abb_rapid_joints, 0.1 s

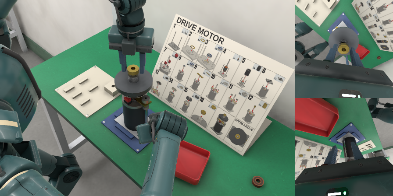R joints 95 64 -102 117 -72 52 -36, 418 -158 916, 10 57 -82, -99 17 0, 44. L joints 130 6 -113 87 -49 77 123, 421 -25 1054, 0 -1 -100, 82 -57 1, 41. Torso joints 346. Base. Camera 186 -603 1587, 30 62 -73, 90 -43 0
T_ROB_R: MoveAbsJ [94.5,64.4,-102.1,117.1,-71.9,51.8,-35.8], vmax, fine, tool0;
T_ROB_R: g_MoveTo 43.7;
T_ROB_L: MoveAbsJ [129.5,6.5,-113.4,87.2,-48.9,77.3,122.8], vmax, fine, tool0;
T_ROB_L: g_MoveTo 40.8;
Set_torso [345.9];
Set_base [0.0,0.0,0.0];

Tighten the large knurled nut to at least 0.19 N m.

T_ROB_L: MoveAbsJ [133.3,4.6,-118.2,87.3,-44.0,74.2,149.0], vmax, fine, tool0;
